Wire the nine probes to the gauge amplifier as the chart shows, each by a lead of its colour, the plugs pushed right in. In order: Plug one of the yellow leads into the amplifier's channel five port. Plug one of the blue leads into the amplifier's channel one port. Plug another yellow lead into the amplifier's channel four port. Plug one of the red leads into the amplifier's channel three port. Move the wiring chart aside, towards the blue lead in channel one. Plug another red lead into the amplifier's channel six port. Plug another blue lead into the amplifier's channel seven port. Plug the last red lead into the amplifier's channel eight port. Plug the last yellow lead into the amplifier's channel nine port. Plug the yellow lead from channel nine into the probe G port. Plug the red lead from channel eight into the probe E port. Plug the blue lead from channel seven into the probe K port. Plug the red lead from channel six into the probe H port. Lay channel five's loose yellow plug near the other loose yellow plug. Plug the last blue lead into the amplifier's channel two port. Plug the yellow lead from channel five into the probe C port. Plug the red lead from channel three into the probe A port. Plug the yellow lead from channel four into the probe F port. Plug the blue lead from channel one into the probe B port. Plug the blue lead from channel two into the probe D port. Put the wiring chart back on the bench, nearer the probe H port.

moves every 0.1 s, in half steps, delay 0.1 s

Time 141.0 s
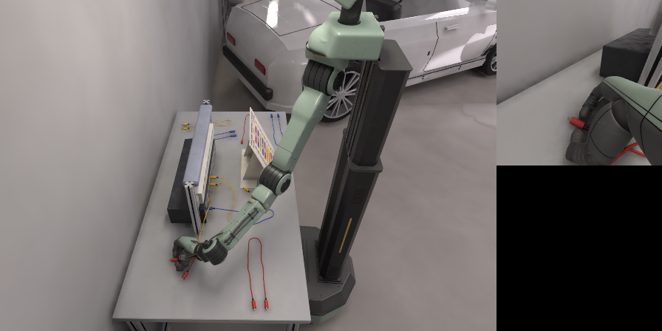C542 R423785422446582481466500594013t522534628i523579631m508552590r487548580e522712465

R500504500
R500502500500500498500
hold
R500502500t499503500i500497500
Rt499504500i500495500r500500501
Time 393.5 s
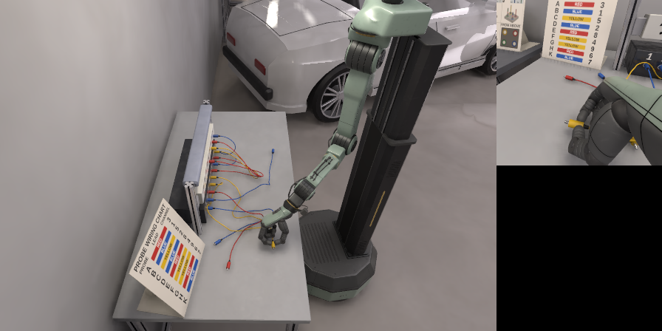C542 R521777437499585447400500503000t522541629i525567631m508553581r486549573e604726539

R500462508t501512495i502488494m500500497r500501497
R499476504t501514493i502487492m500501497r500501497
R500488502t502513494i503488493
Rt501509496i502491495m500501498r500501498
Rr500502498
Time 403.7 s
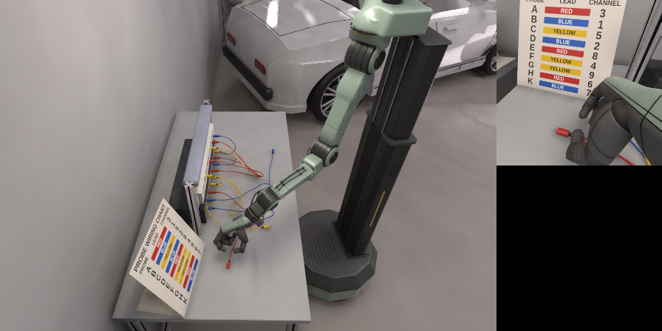C542 R478774425491585448401499517012t522534629i523579631m508553589r486549579e576719512

hold
R499508494
R497520485500498500500
R493536474
R493546468500498500500
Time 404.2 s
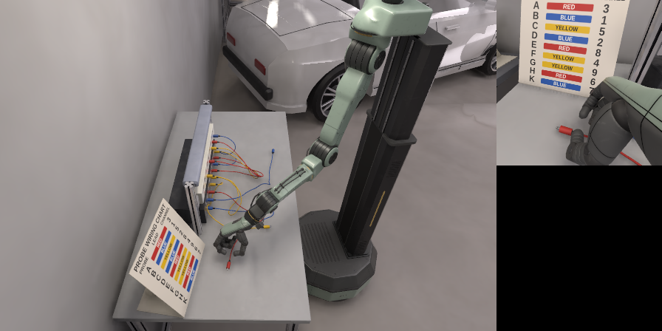C542 R478776423491585448401500516012t522534629i523579631m508553589r486549579e575718511

R496540479500498500500
R500528492
R500514498
R500504500
hold
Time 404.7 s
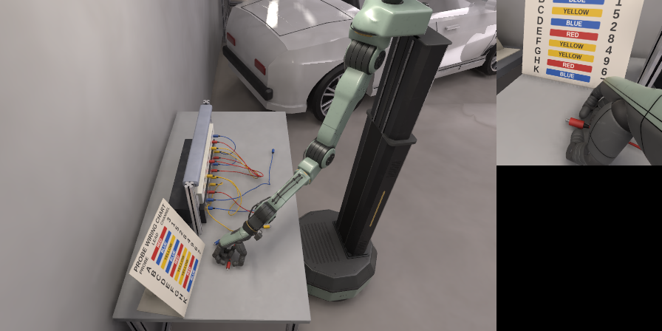C542 R477786418492585448401500515012t522534629i523579631m508553589r486549579e570715505

hold
Rt500501500i500498500
R500502502t500504500i501494500
hold
Rt500504500i501494500
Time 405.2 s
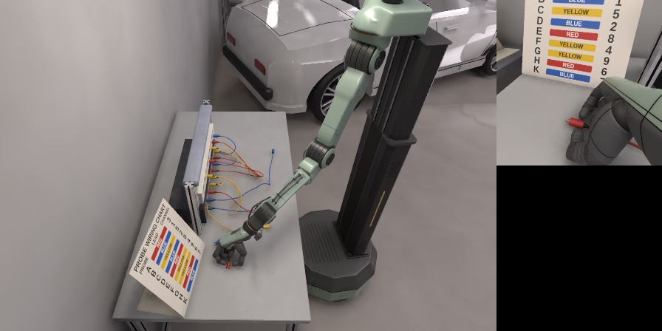C542 R477786418492585448401500515010t522535629i523576631m508553589r486549579e570715505

Ri501495500
Ri500495500
Rt499502500i500494500
Rt499499500i500498499
Rt500507497i501492496m500500498r500500498
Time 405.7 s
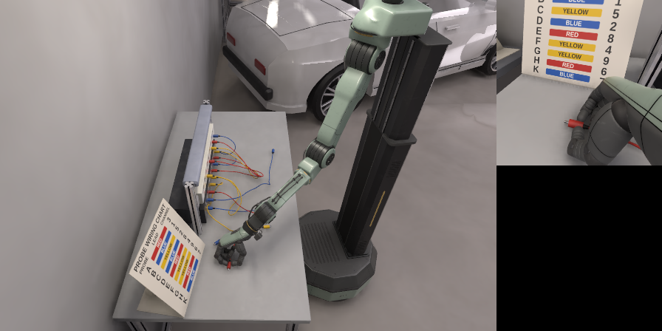C542 R477786418492585448401500515002t523539629i524568631m508553589r486549579e570715505

Rt501515493i503485491m500499496r500500496
R500498500t502519491i504482489
R500492500t502517492i503484490m500500496r500500497
R500484500t501513494i501487493m500500496r500500497
R500468502t501509496i502491495m500500496r500500497
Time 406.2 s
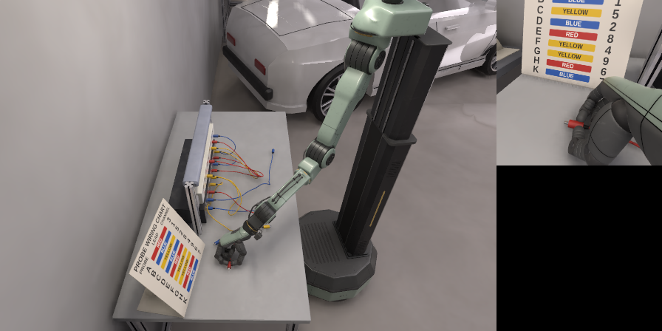C542 R477785418492585448401500515000t522540628i525566631m508552585r486549575e571715506

R501454504m500500496r500501497
R501446506m500500496r500501497
R502448509t502512495i502489494m500500496r500501497
R502462509t502514493i502487492m500501497r500501497
R501476506t502515492i501485491m500501498r500501497
